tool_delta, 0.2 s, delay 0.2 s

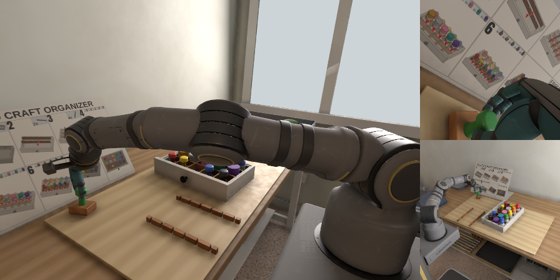R -333 352 565, 0 100 0, -62 0 78, 24, tips 13 23 103, 17 59 105, 4 60 105. Base. Camera 421, 1 32 95, 100 -4 0

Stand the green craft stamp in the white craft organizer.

R494500486500500499484t501515496i500489497m500494499 B500500500
